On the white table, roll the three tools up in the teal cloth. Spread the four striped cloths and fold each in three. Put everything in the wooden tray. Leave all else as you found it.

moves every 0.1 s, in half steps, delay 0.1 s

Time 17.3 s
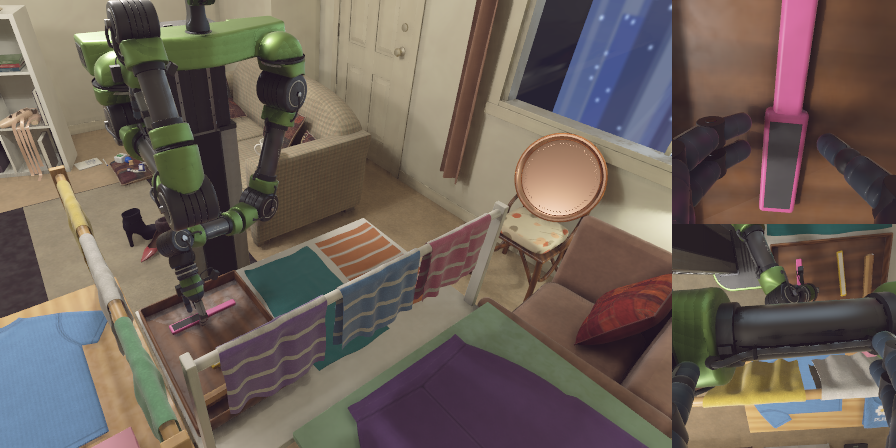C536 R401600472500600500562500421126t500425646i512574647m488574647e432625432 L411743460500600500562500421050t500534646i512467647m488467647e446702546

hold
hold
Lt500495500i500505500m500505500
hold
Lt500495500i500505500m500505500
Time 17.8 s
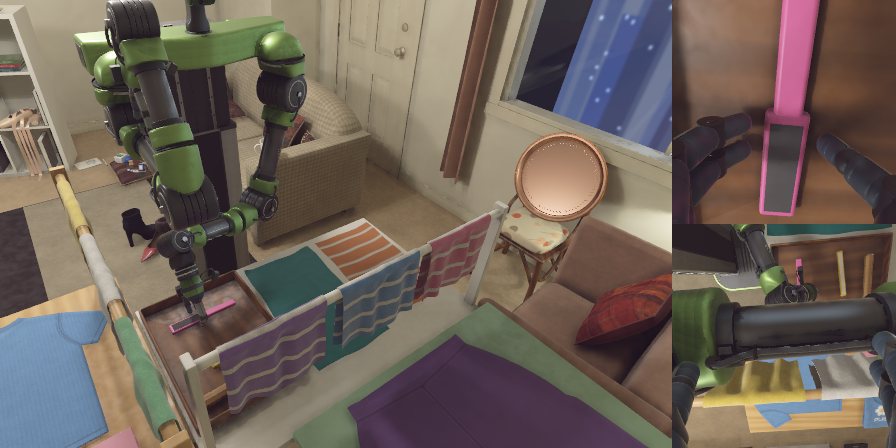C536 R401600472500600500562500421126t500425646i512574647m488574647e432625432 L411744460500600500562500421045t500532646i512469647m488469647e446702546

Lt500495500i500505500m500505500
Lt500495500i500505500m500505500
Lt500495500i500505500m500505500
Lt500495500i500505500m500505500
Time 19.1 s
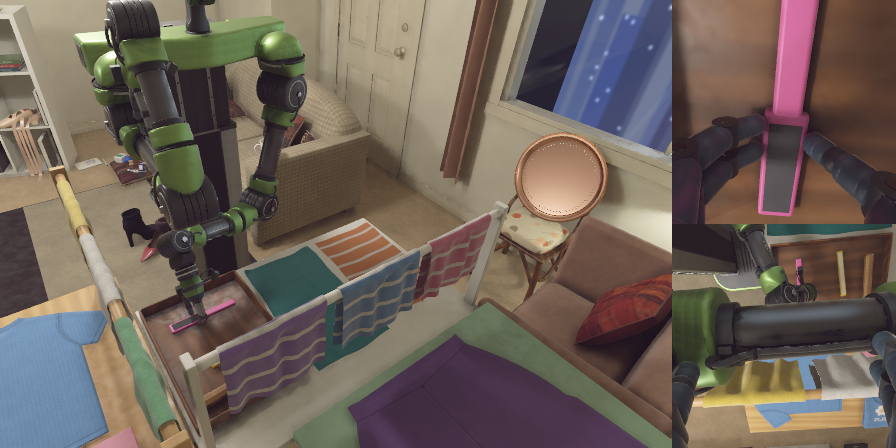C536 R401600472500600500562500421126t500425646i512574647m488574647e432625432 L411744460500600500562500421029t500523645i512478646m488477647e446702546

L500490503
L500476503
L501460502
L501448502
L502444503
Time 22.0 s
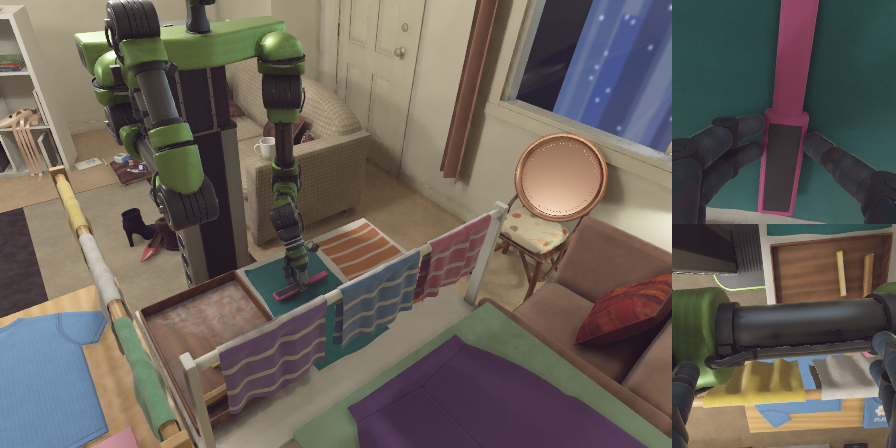C536 R401600472500600500562500421126t500425646i512574647m488574647e432625431 L482743494500600500562500421029t500523645i512477647m488477647e463707592

hold
hold
L500502503
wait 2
L500506503
L500508503
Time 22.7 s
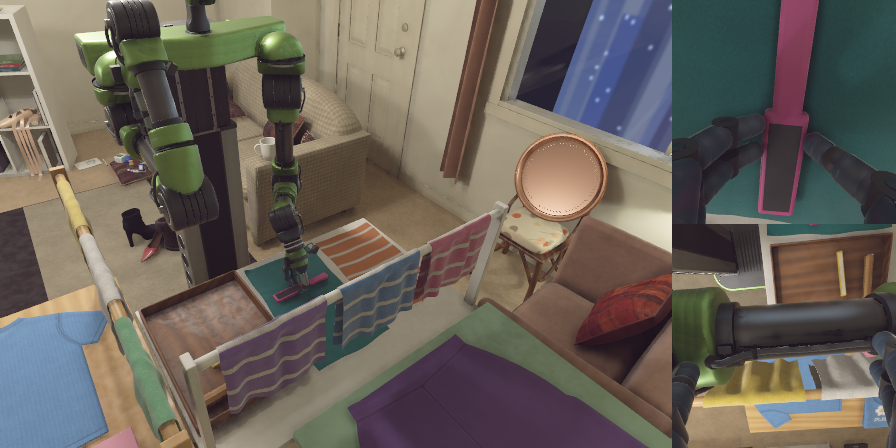C536 R401600472500600500562500421126t500425646i512574647m488574647e432625431 L482744494500600500562500421029t500523645i512477647m488477647e463707592

hold
L501506502
hold
hold
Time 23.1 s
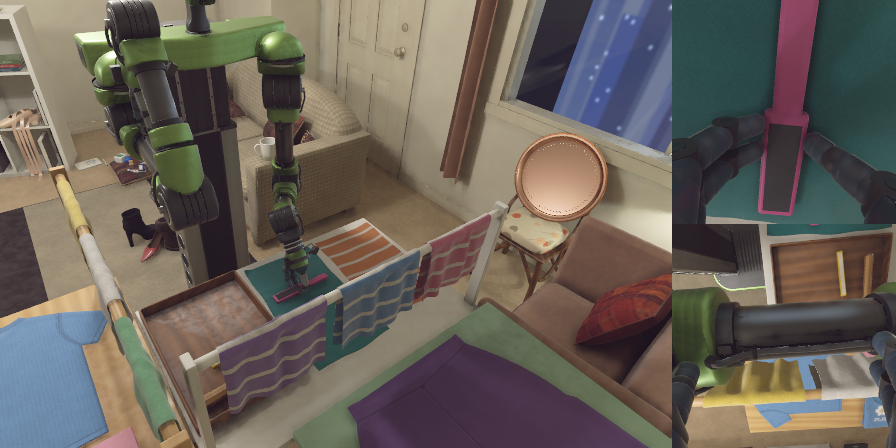C536 R401600472500600500562500421126t500425646i512574647m488574647e432625431 L482745494500600500562500421029t500523645i512477647m488477647e463707592

hold
Lt500493498i500507498m500507498
Lt500498499i500502499m500502499
Lt500501500i500499500m500499500
Lt500502500i500498500m500498500
Lt500503500i500497500m500497500
Lt500504500i500495500m500495500
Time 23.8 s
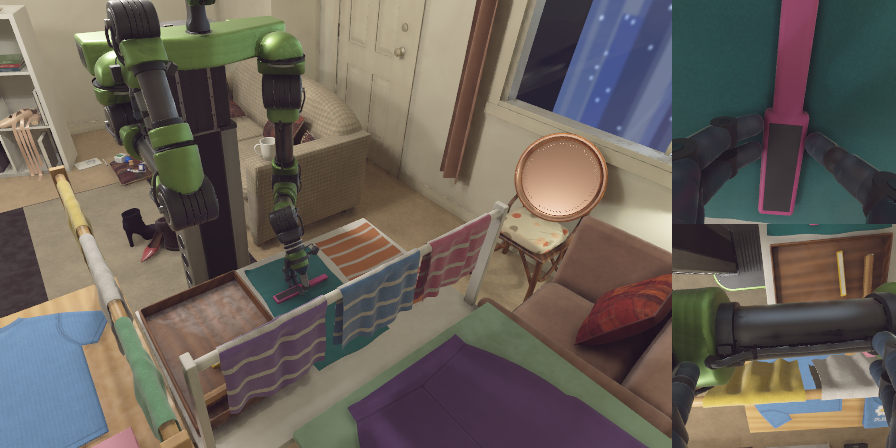C536 R401600472500600500562500421126t500425646i512574647m488574647e432625431 L482745494500600500562500421032t500525645i512476647m488476647e463707592

Lt500504500i500495500m500495500
Lt500503500
hold
Lt500501500
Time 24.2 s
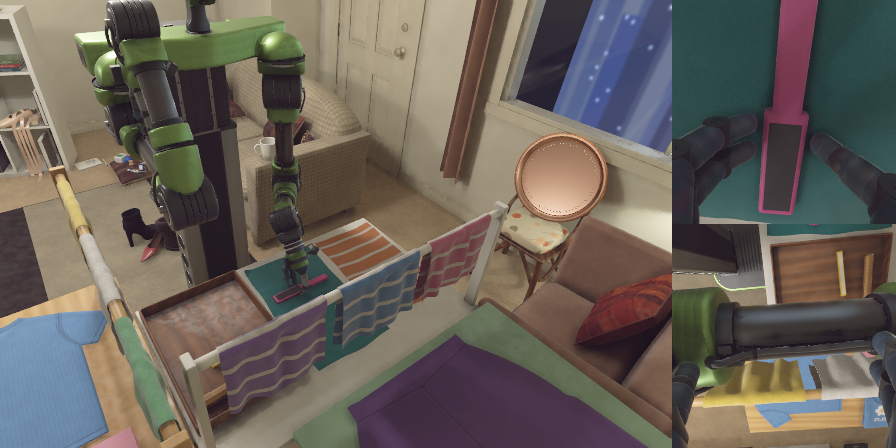C536 R401600472500600500562500421126t500425646i512574647m488574647e432625431 L482745494500600500562500421043t500530645i512471647m488470647e463707592

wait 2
L500492503
L500480503
L498462501
L498452497m500501500
L490446485
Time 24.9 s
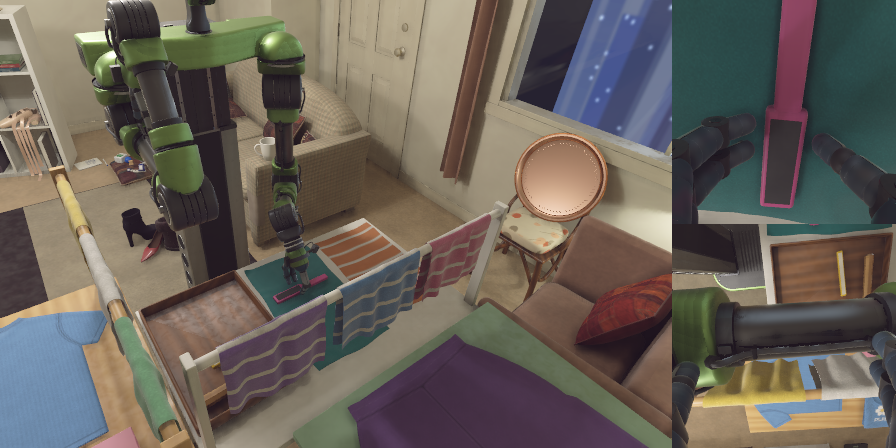C536 R401600472500600500562500421126t500425646i512574647m488574647e432625431 L482741494500600500562500421043t500530645i512471647m488470647e463707591

L481446467500498500500i500501500
L462448436500496500500t500499500
L445452411500494500500t500499500m500501500
L433464393500492500500t500496499i500503499m500504499
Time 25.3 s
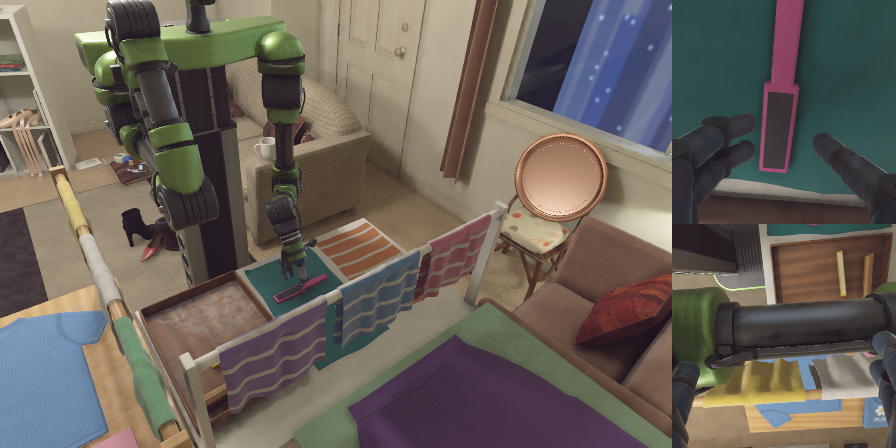C536 R401600472500600500562500421126t500425646i512574647m488574647e432625431 L478732487500600500563500422042t500530645i512471647m488471647e464708580

L428474386500492500500t500500501i500501500m500501500
L428486384500492500500t500497500i500503500m500503500
L428494384500492500500t500501500i500500501m500501500
L428502384498492501500t500499500m500501500
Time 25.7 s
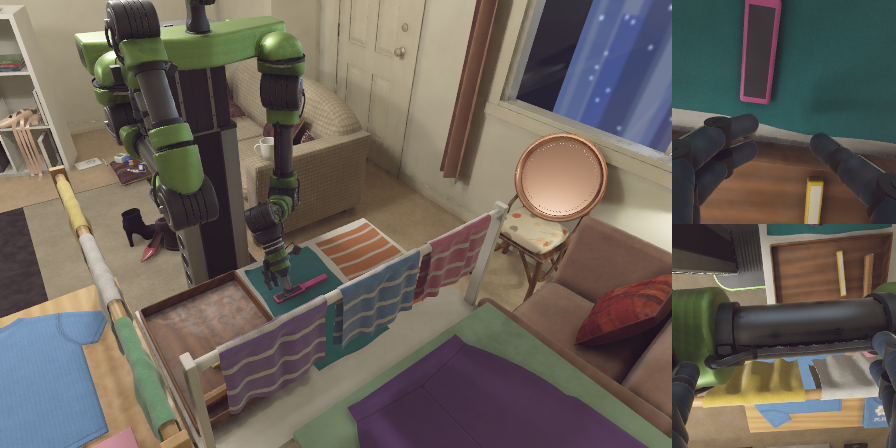C536 R401600472500600500562500421126t500425646i512574647m488574647e432625432 L467728469501600501566500425037t500528645i512473646m488474647e463707559

L428506384498492501500i500501500
L432508388498492501500i500501500
L435510396498494501500
L445514411498494501500
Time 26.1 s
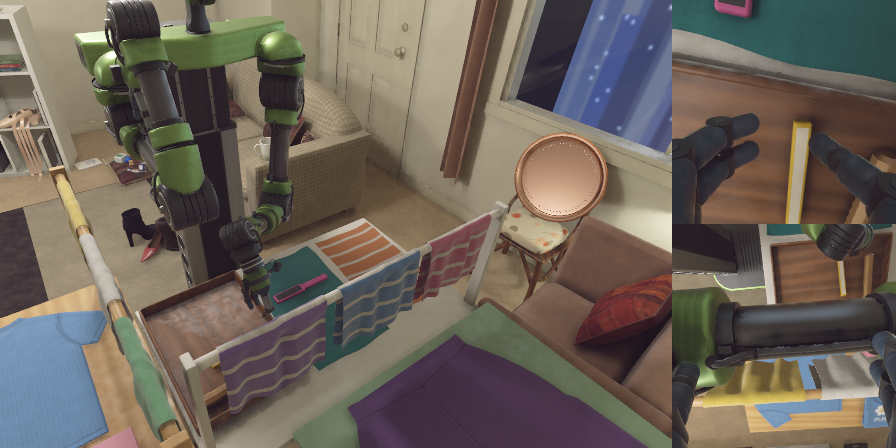C536 R401600472500600500562500421126t500425646i512574647m488574647e432625432 L456729450500600501569501428037t500527645i512474647m488474647e458702541

L453518428
L462526446498496501500
L469534458
L479538471
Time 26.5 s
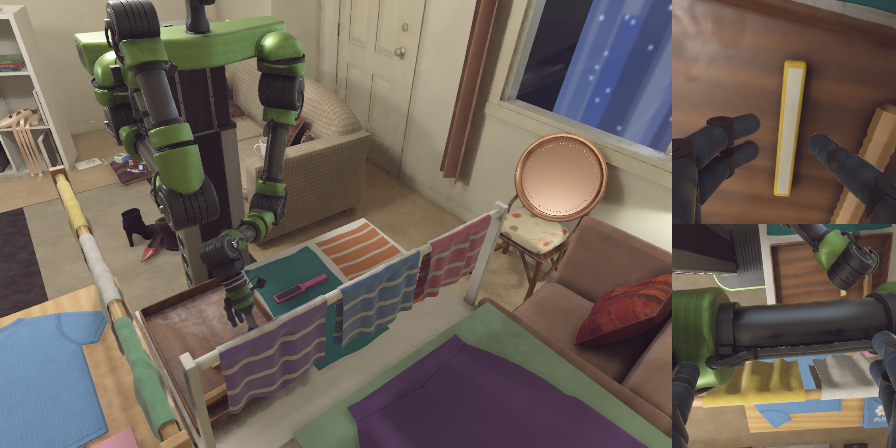C536 R401600472500600500562500421126t500425646i512574647m488574647e432625432 L448732438500600501571501430036t500527645i512474647m488474647e454697532

L488534482
L494524492
hold
hold
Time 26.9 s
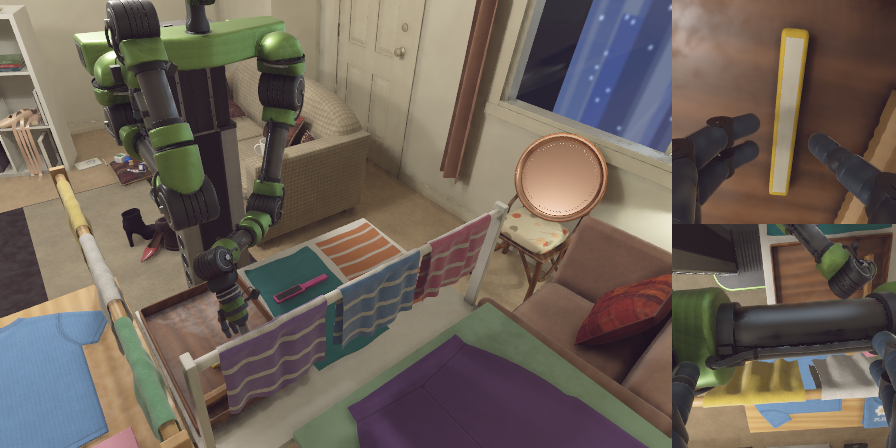C536 R401600472500600500562500421126t500425646i512574647m488574647e432625432 L446737434500600501571501430036t500527645i512474647m488474647e454696530

hold
hold
L500506503
L500510503
L501518502
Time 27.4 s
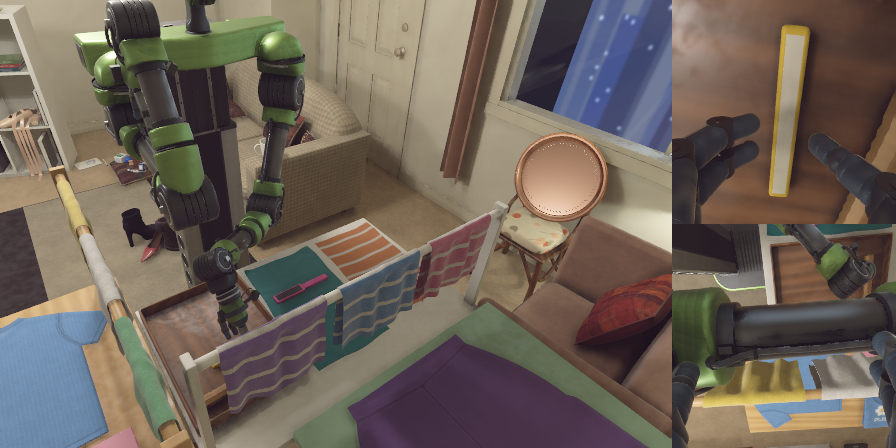C536 R401600472500600500562500421126t500425646i512574647m488574647e432625432 L446738434500600500571501430036t500527645i512474647m488474647e454696530

L501524502
L501528502
L501528502
L501524502
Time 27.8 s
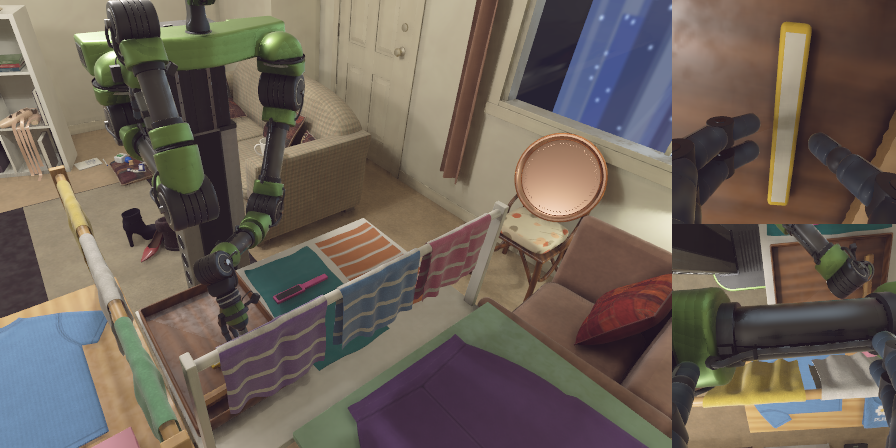C536 R401600472500600500562500421126t500425646i512574647m488574647e432625432 L446741434500600501571501430036t500527645i512474647m488474647e454696531

L501520502
hold
hold
hold
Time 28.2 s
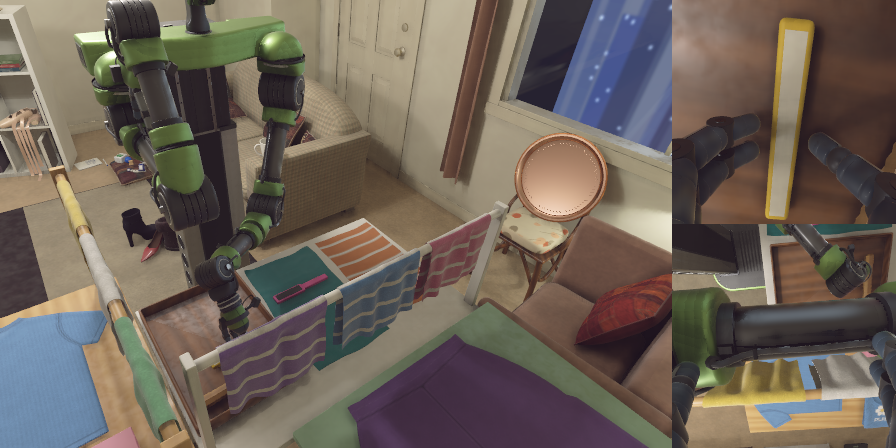C536 R401600472500600500562500421126t500425646i512574647m488574647e432625432 L446744434500600501571501430036t500527645i512474647m488474647e454697531

hold
Lt500495500i500506500m500505500
hold
Lt500495500i500506500m500505500
Lt500495500i500506500m500505500
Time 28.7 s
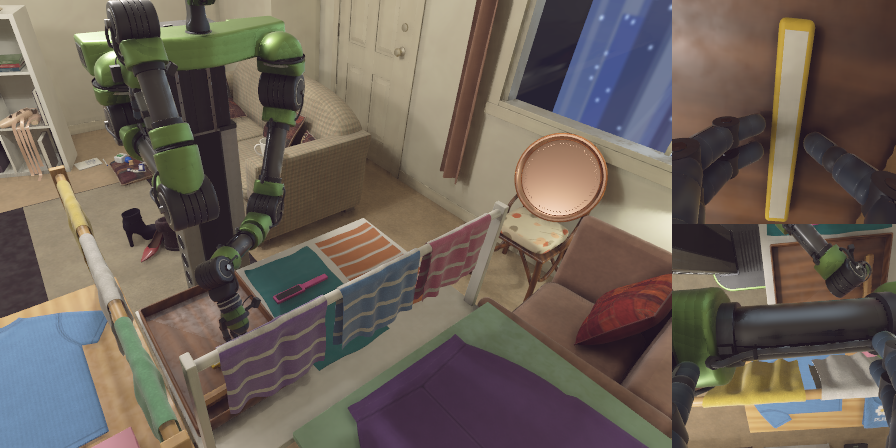C536 R401600472500600500562500421126t500425646i512574647m488574647e432625432 L446744434500600500571501430027t500523645i512479647m488479647e454697531

Lt500495500i500506500m500505500
Lt500495500i500506500m500505500
Lt500499500i500501500m500505500
Lt500498500i500503499m500501500
Lt500494498i500506498m500503499
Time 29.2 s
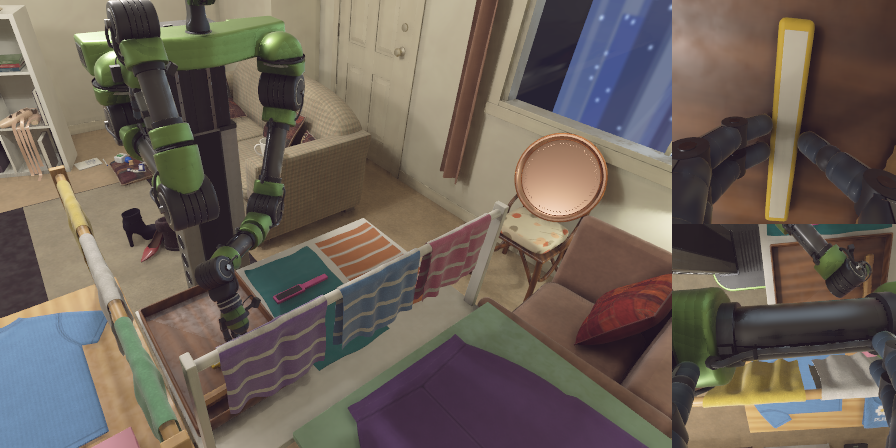C536 R401600472500600500562500421126t500425646i512574647m488574647e432625432 L446744434500600500571501430019t500520646i512483647m488483647e454697531

Lt500490496i500508497m500506497
Lt500488495i500510496m500508497
hold
Lm500509497
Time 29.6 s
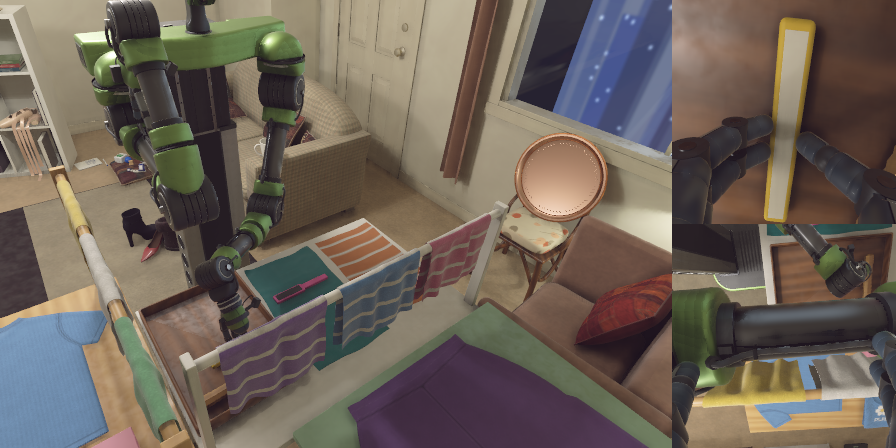C536 R401600472500600500562500421126t500425646i512574647m488574647e432625432 L446744434500600500571501430017t500518645i512484647m488483647e454697531

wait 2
L500490503
L500478503
L500460503
L500448503
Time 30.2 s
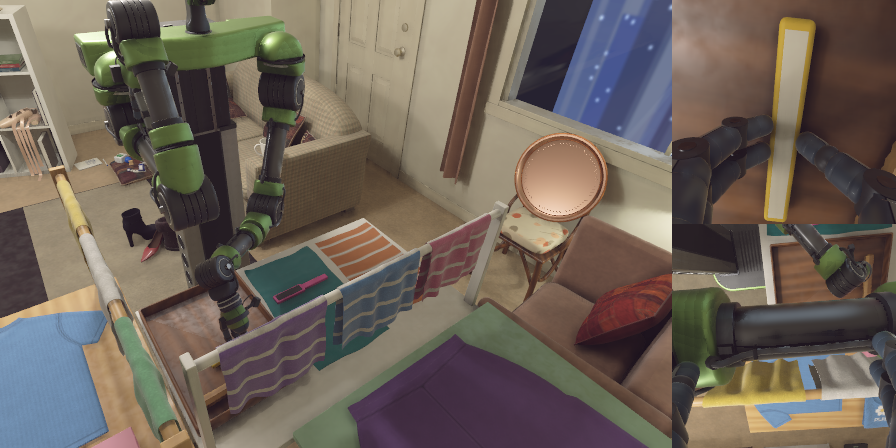C536 R401600472500600500562500421126t500425646i512574647m488574647e432625432 L446742434500600500571501430017t500518645i512484647m488483647e454697531

L501444504
L502448509
L509454518500502500500
L520460532
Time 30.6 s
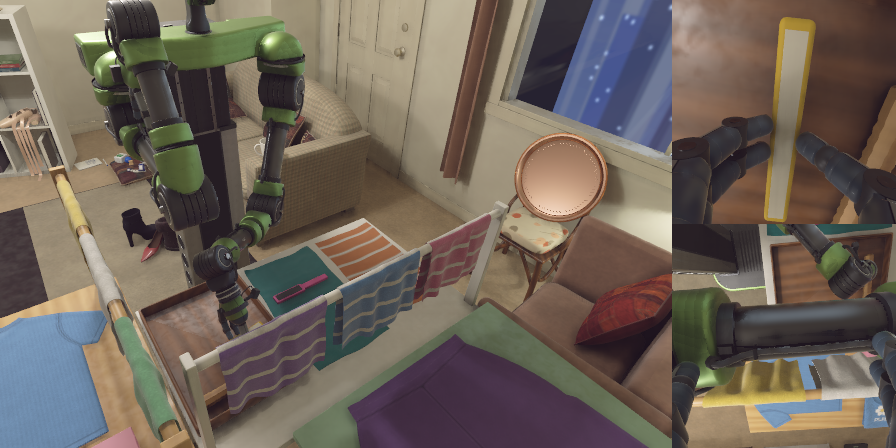C536 R401600472500600500562500421126t500425646i512574647m488574647e432625432 L446734435499600500571500430017t500518645i512484647m488483647e454696530

L542466559502504499500
L559470584500506500500
L572476604500506500500
L578482614500506500500
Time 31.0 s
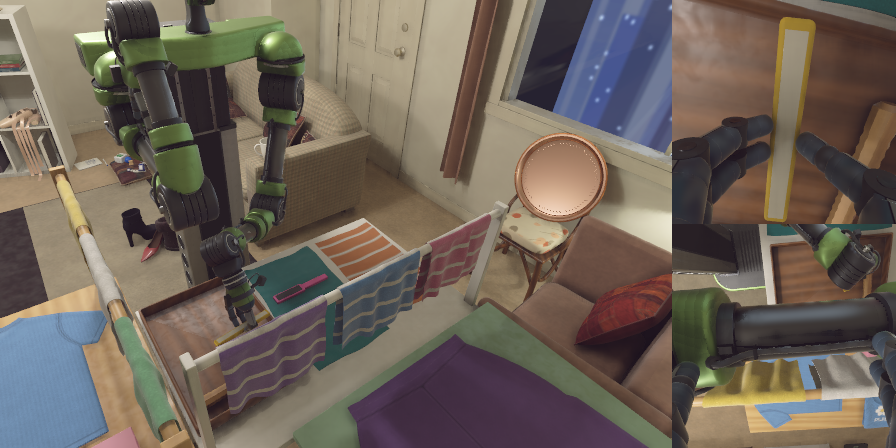C536 R401600472500600500562500421126t500425646i512574647m488574647e432625432 L452728444500600500570500428017t500518645i512484647m488483647e458701540

L579490616502506499500
L575498614502506499500
L572504614502508499500
L571508615
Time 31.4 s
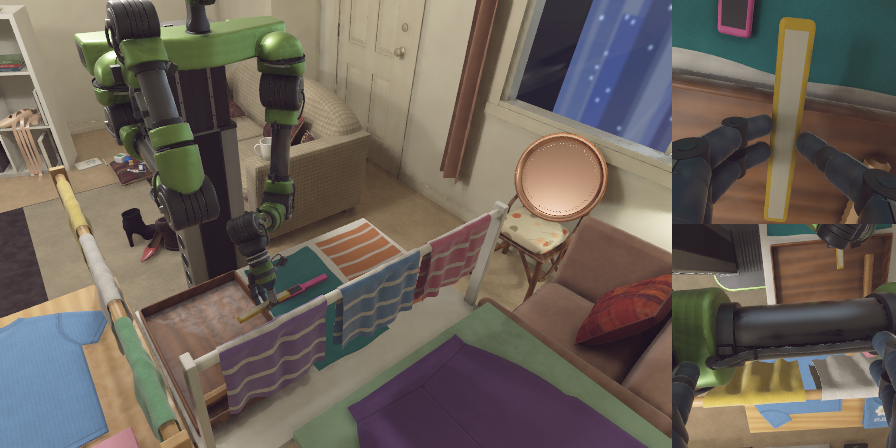C536 R401600472500600500562500421126t500425646i512574647m488574647e432625432 L465726462500600500567500426017t500518645i512484647m488483647e463707556

L569512616500508500500
L565514614500508500500
L560518605500508500500
L555520595502506499500
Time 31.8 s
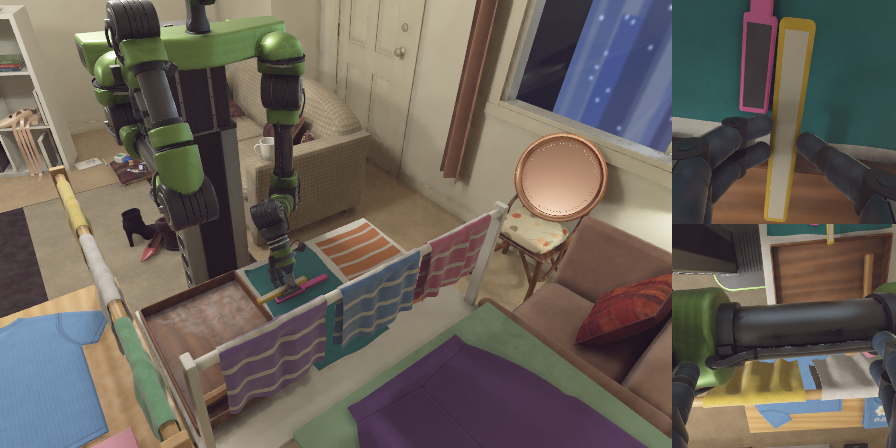C536 R401600472500600500562500421126t500425646i512574647m488574647e432625432 L475728480499600500564500423017t500518645i512484647m488483647e464709575

L547524578502506499500
L538528561
L530536548
L524542537
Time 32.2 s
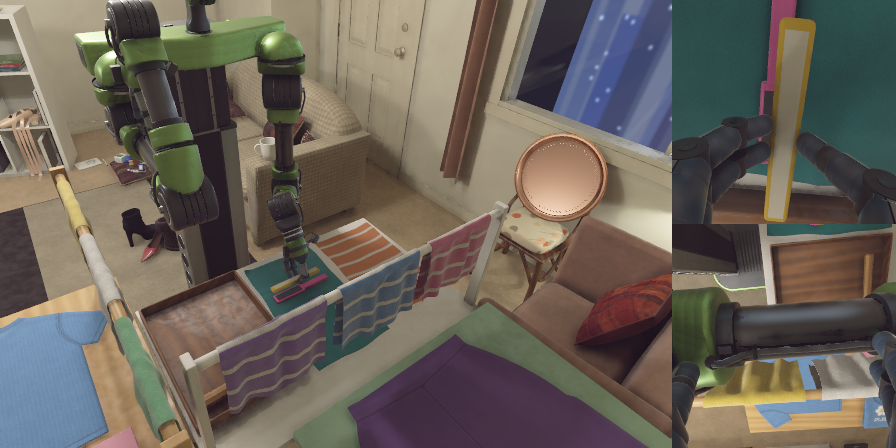C536 R401600472500600500562500421126t500425646i512574647m488574647e432625431 L483731492500600500561501421017t500518645i512484647m488483647e463708587

L518542526
L514536517
L507524509
hold
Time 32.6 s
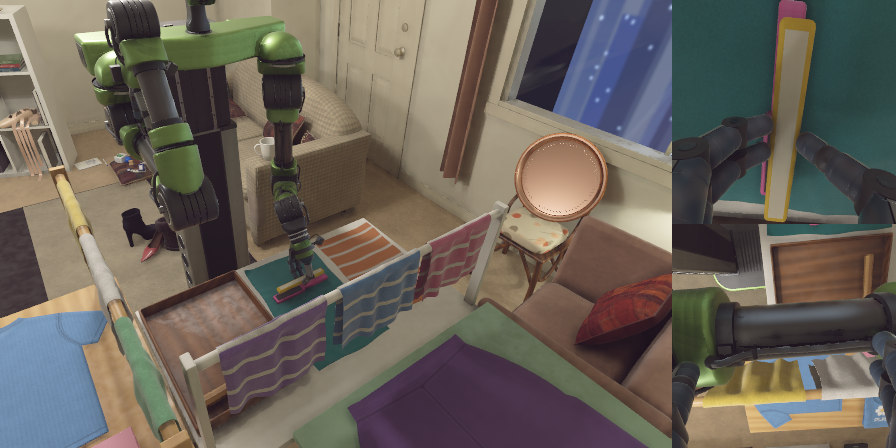C536 R401600472500600500562500421126t500425646i512574647m488574647e432625431 L485737496500600501561501421017t500518645i512484647m488483647e462707592

hold
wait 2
L500504503
L500506503
L501510502
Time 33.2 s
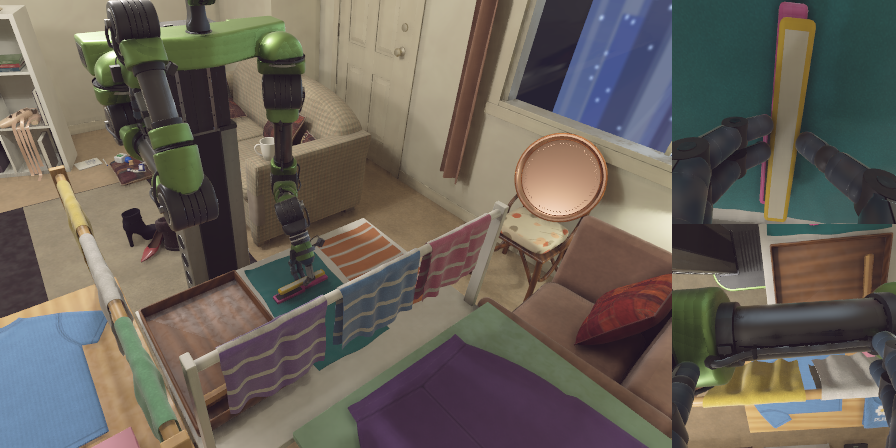C536 R401600472500600500562500421126t500425646i512574647m488574647e432625431 L486738496500600501561500421017t500518645i512484647m488483647e462707593

L501512502
L501514502
L500516503
L500514503
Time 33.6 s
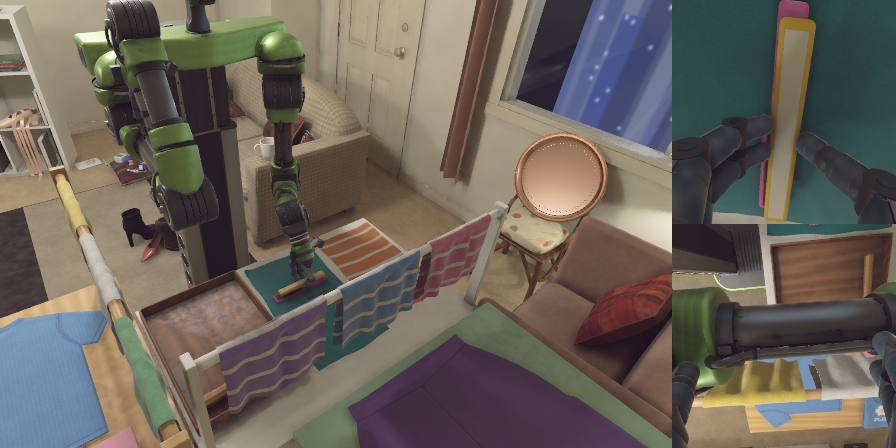C536 R401600472500600500562500421126t500425646i512574647m488574647e432625431 L486740496500600501561501421017t500518645i512484647m488483647e462707593

L500512503
hold
L501504502
Lt500491497m500510496
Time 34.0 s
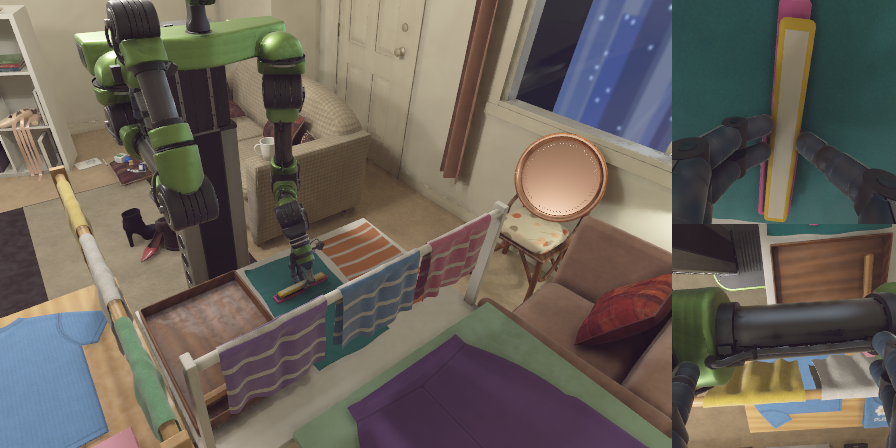C536 R401600472500600500562500421126t500425646i512574647m488574647e432625431 L486742496500600501561501421017t500518645i512484647m488483647e462707593

hold
hold
Lt500495499i500505499m500504499
Lt500499500i500500501m500499500
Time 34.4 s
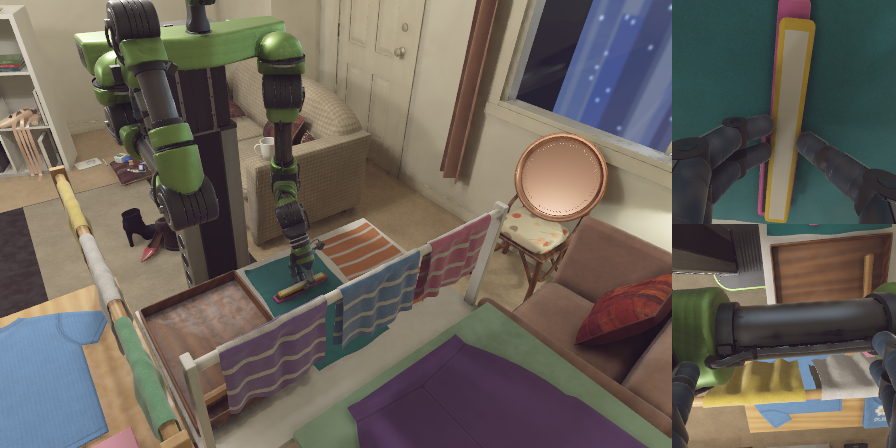C536 R401600472500600500562500421126t500425646i512574647m488574647e432625431 L486742496500600501561501421017t500518645i512484647m488484646e462707593

Lt500501500i500498500m500498500
Lt500502499i500497499m500497500
Lt500504499i500496499m500497500
Lt500505500i500494500m500495500
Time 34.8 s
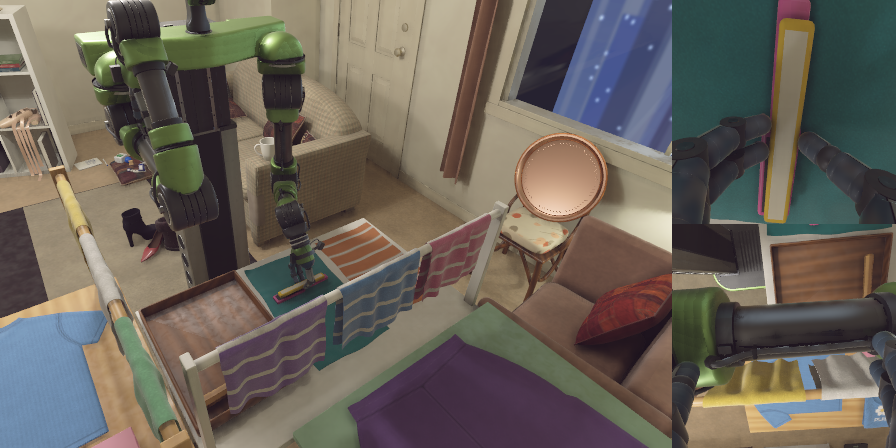C536 R401600472500600500562500421126t500425646i512574647m488574647e432625431 L486742496500600501561500421022t500520645i512481647m488481646e461707593

hold
Li500497500
hold
hold
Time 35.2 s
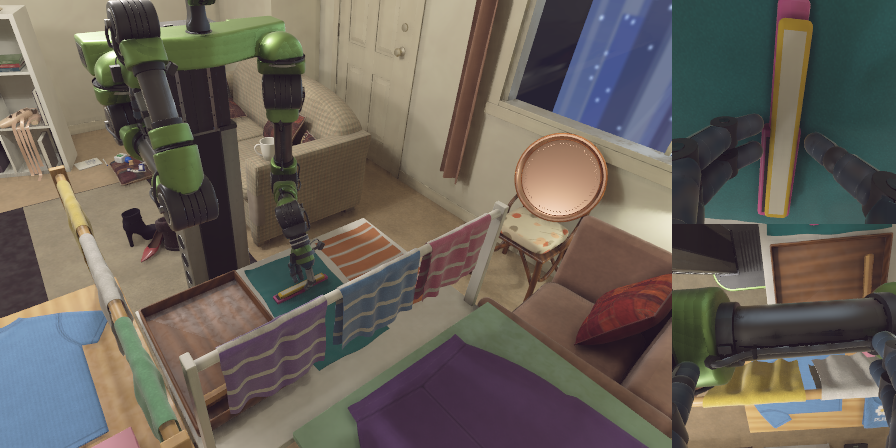C536 R401600472500600500562500421126t500425646i512574647m488574647e432625431 L486741496500600501561500421031t500524645i512476647m488476647e461707593

L500492503
L500480503
L498464501
L499456498t500502500i500499500m500499500
L494454487
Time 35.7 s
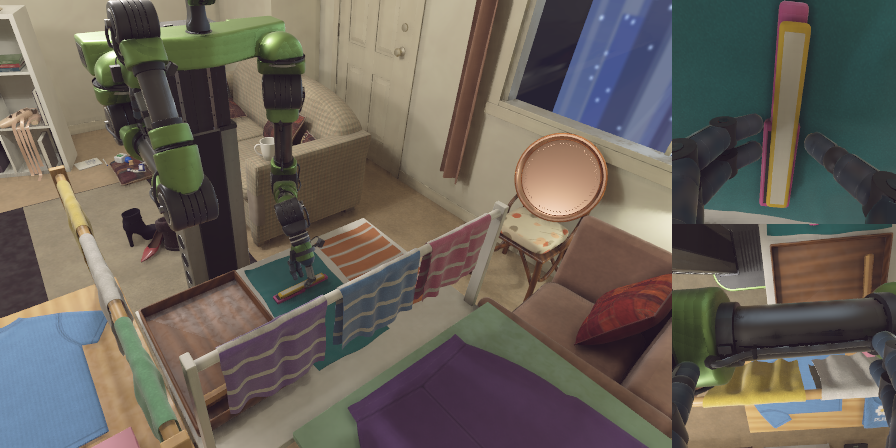C536 R401600472500600500562500421126t500425646i512574647m488574647e432625431 L486737496500600500561500421032t500525645i512476647m488476647e462707592

L486458470t500502500i500498500m500498500
L474462441m500498500
L462466413t500502500i500498500m500497500
L452470388
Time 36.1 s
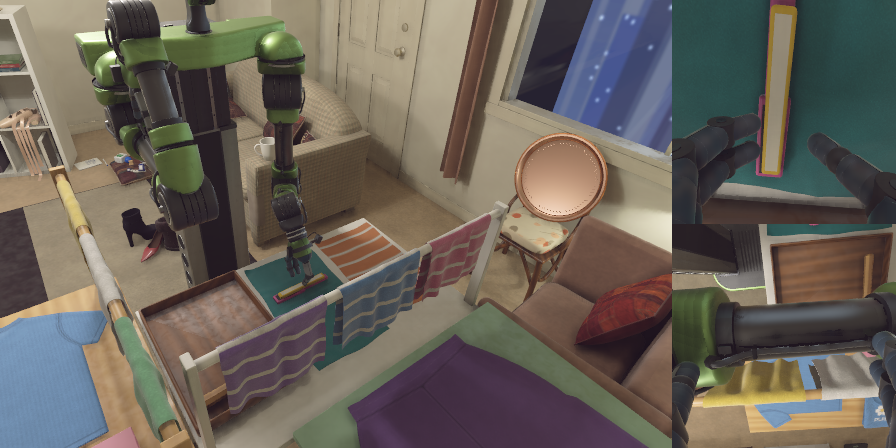C536 R401600472500600500562500421126t500425646i512574647m488574647e432625431 L483730488500600500561500421036t500527645i512474647m488474647e464708582

L446476374t500502500i500498500m500498500
L446482374
L449490377t500502500i500498500m500498500
L453496379
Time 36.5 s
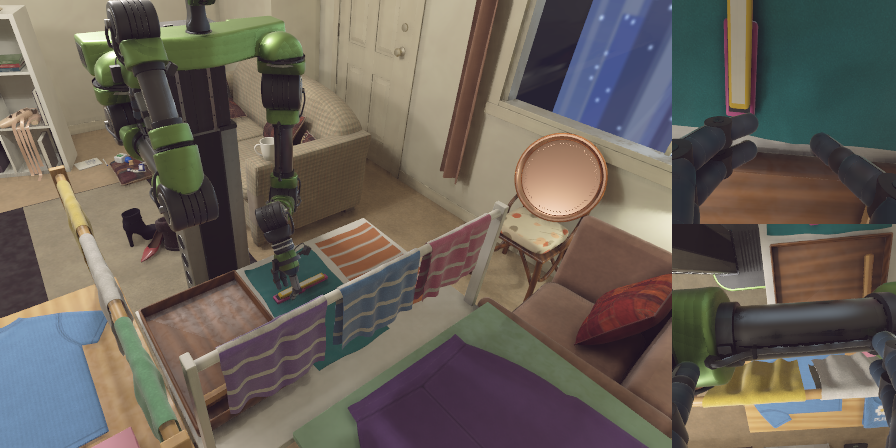C536 R401600472500600500562500421126t500425646i512574647m488574647e432625432 L474727468500600501561501421040t500529645i512472647m488472647e464707561

L455498380t500502500i500498500m500498500
L457500378
L457502376497498500500t500502500i500498500m500498500
L457502376
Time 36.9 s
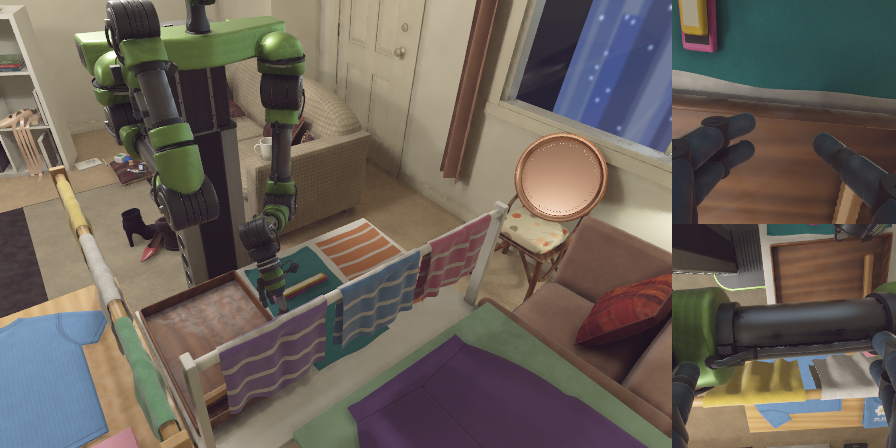C536 R401600472500600500562500421126t500425646i512574647m488574647e432625432 L467727448500600501562501421044t500531645i512470647m488470647e462703543

L460502376t500502500i500498500m500498500
L461502380498498501500
L462504387t500502500i500498500m500498500
L465504398
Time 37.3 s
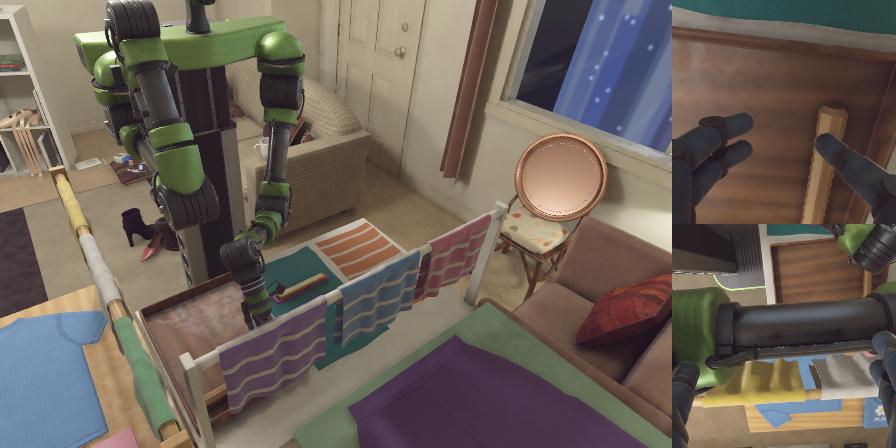C536 R401600472500600500562500421126t500425646i512574647m488574647e432625432 L461727428500600501562501422048t500533645i512468647m488468647e459694525

L466506409
L470508424
L472512436
L475520446497498500500
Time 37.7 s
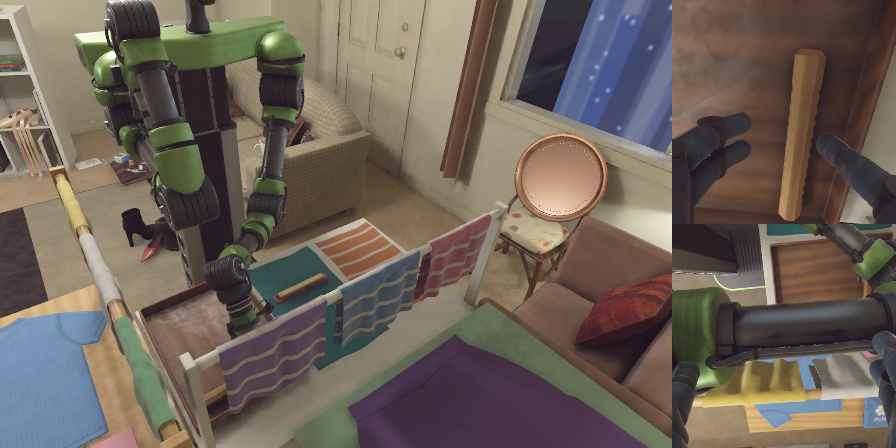C536 R401600472500600500562500421126t500425646i512574647m488574647e432624432 L456728414500600501563501422049t500534645i512467647m488467647e456685513

L477528455
L482530468
L487526477
L491518489
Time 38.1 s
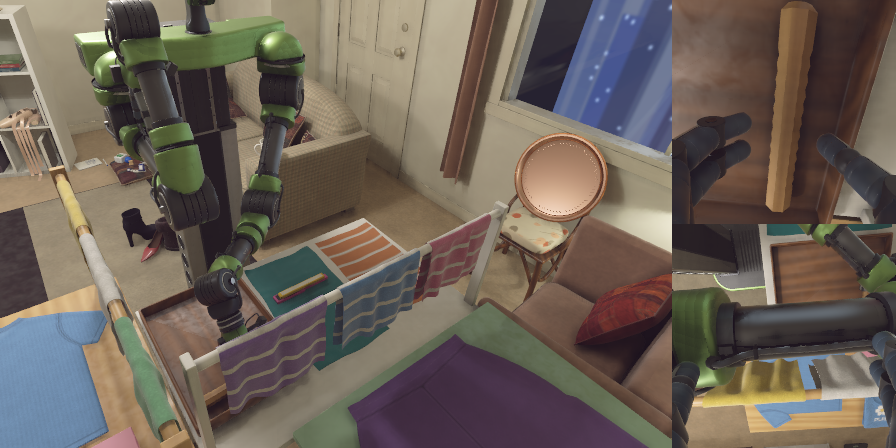C536 R401600472500600500562500421126t500425646i512574647m488574647e432624432 L453733408500600501563501423049t500534645i512467647m488467647e454679507

hold
hold
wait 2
L502506503
L502512503
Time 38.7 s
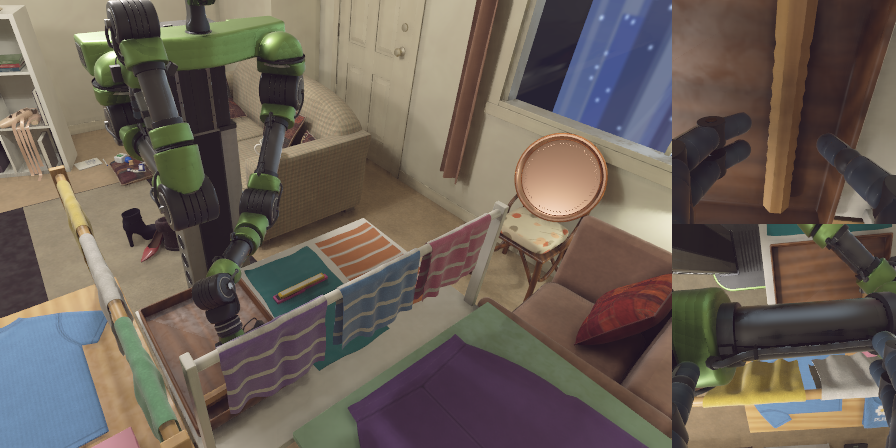C536 R401600472500600500562500421126t500425646i512574647m488574647e432624432 L452734407500600500563500423049t500534645i512467647m488467647e454678507

L502522503
L500530503
L500534503
L500534503
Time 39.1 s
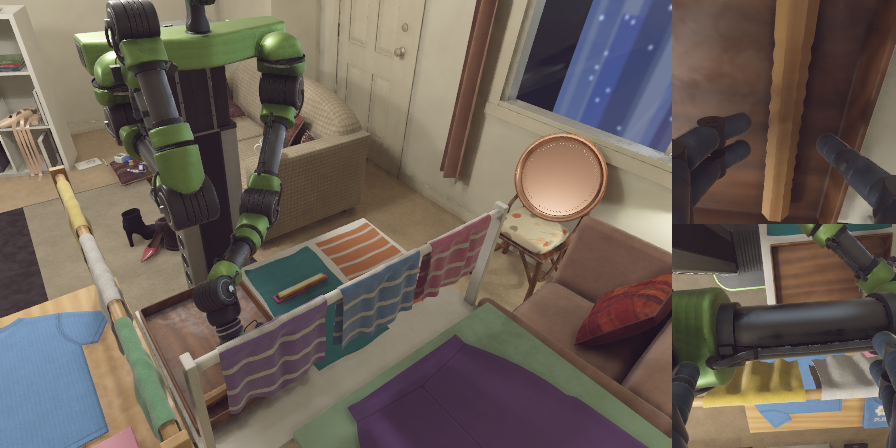C536 R401600472500600500562500421126t500425646i512574647m488574647e432624432 L452737407500600500563500423049t500534645i512467647m488467647e454678506

L501530502
L502524503
hold
hold
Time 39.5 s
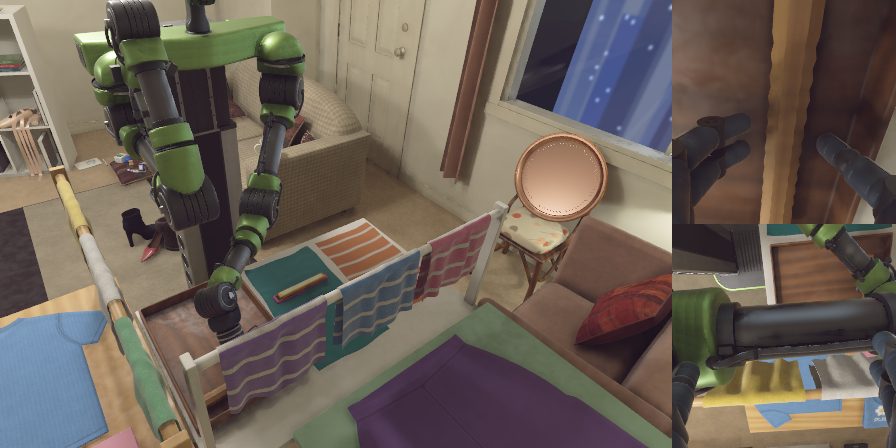C536 R401600472500600500562500421126t500425646i512574647m488574647e432624432 L452742407500600500563500423049t500534645i512467647m488467647e454677506

L500502503
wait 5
L501498502
hold
hold
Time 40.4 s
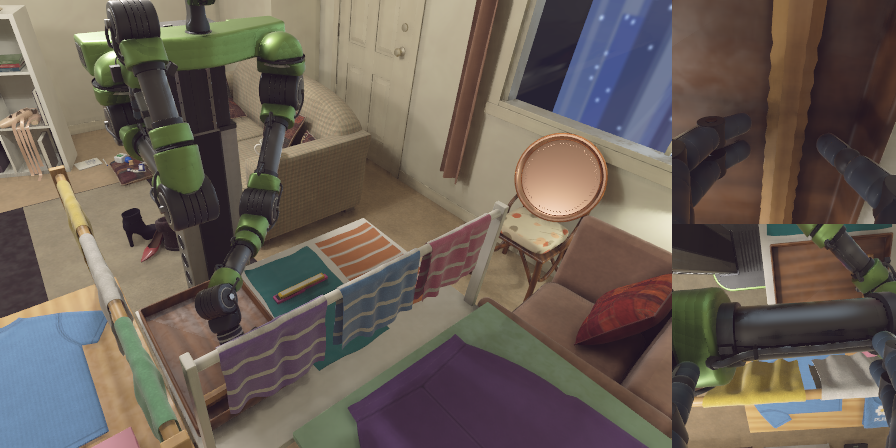C536 R401600472500600500562500421126t500425646i512574647m488574647e432624432 L452742407500600500563500423049t500534645i512467647m488467647e454677506

L500500503t500495500i500505500m500505500
hold
Lt500495500i500506500m500505500
Lt500495500i500506500m500505500
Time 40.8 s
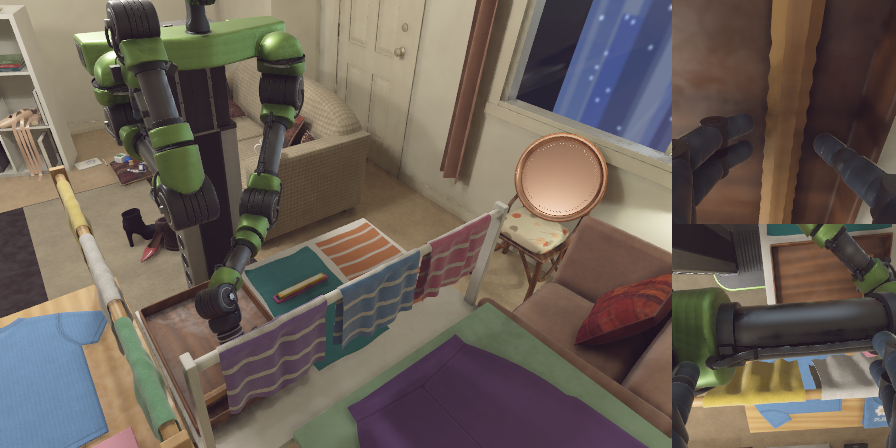C536 R401600472500600500562500421126t500425646i512574647m488574647e432624432 L452742407500600500563500423042t500530645i512471647m488471647e454677506

Lt500495500i500506500m500505500
Lt500495500i500506500m500505500
Lt500495500i500506500m500505500
Lt500495500i500506500m500505500
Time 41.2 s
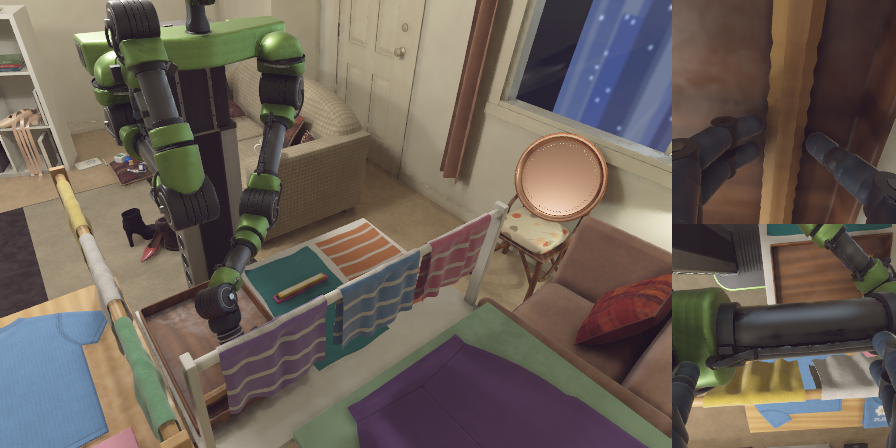C536 R401600472500600500562500421126t500425646i512574647m488574647e432624432 L452742407500600500563500423030t500524645i512478647m488477647e454677506

Lt500501500i500501499m500505500
Lt500497499i500504498m500502499
Lt500493497i500506497m500504498
Lt500488496i500509498m500506498
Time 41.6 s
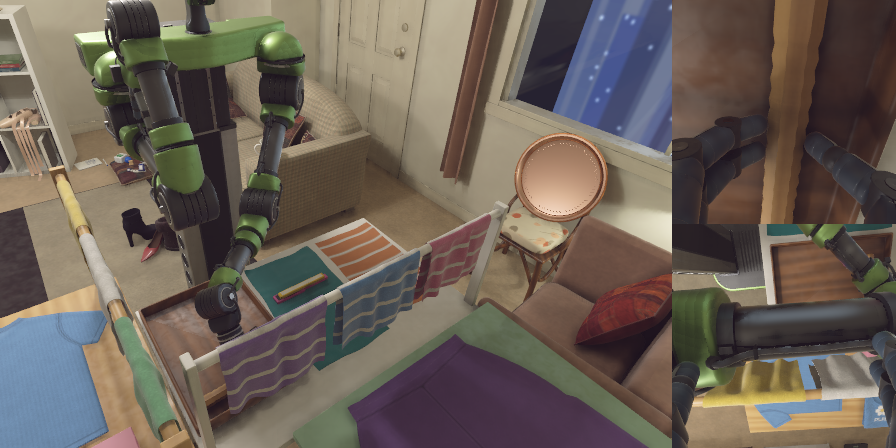C536 R401600472500600500562500421126t500425646i512574647m488574647e432624432 L452742407500600500563500423027t500523645i512480646m488479646e454677506

Lt500488496i500509498m500507498
Lt500489497
Lm500508498
hold
Lt500490497i500510497
hold
L500498503
L500490503
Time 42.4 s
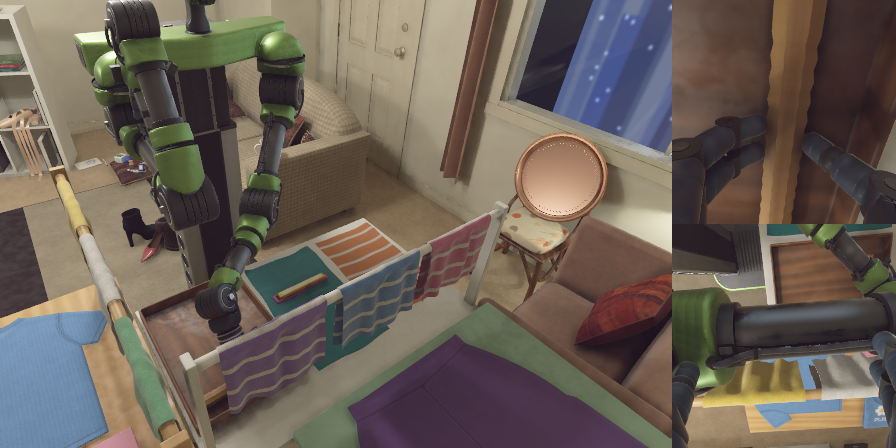C536 R401600472500600500562500421126t500425646i512574647m488574647e432624432 L452742407500600500563500423026t500522645i512479647m488479647e454677506

L500478503
L501460504
L501450504
L501446507
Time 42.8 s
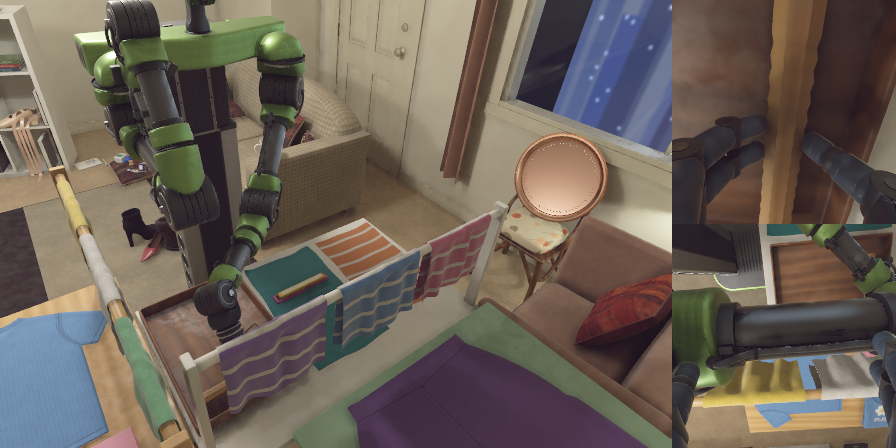C536 R401600472500600500562500421126t500425646i512574647m488574647e432624432 L452738407500600500563500423026t500522645i512479647m488479647e454678507

L502450512
L503456520499502498500
L509464534495502497500
L519470556493502495500
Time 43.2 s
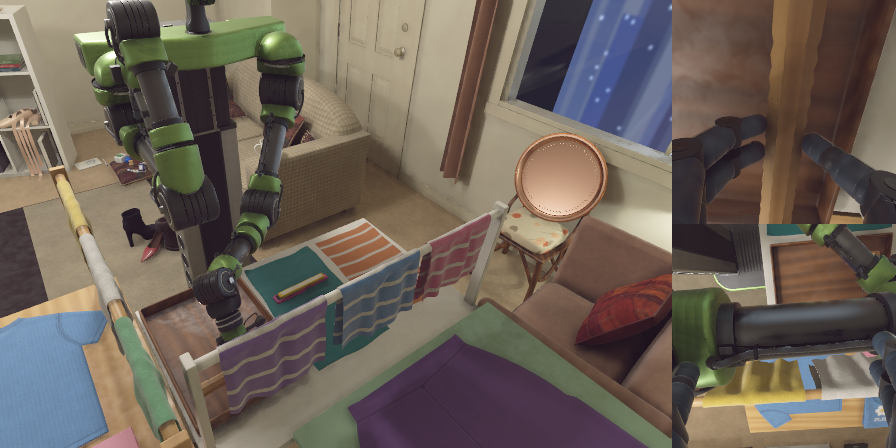C536 R401600472500600500562500421126t500425646i512574647m488574647e432624432 L453729409501600499563499422026t500522645i512479647m488479647e454681510

L528474580492502493500
L538476603491502492500
L545480620491502492500
L548484631491502492500
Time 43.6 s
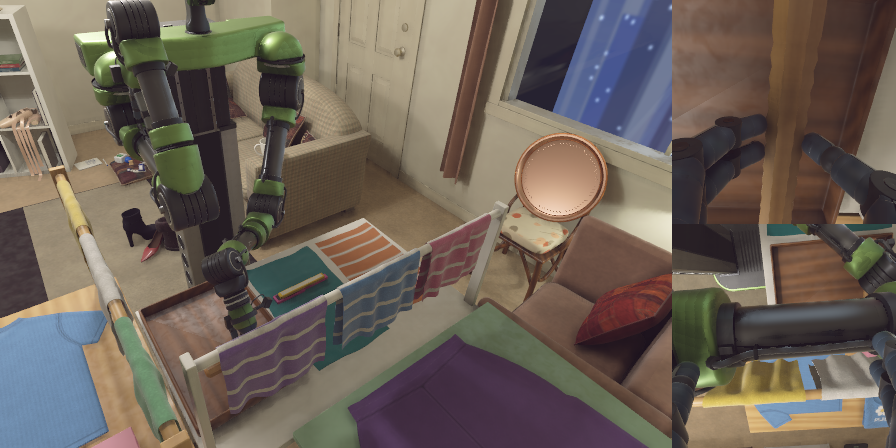C536 R401600472500600500562500421126t500425646i512574647m488574647e432624432 L458725423505600494562492422026t500522645i512479647m488479647e457693524

L549488635492502493500
L543494632492500493500
L539498627492500493500
L534502624492500493500
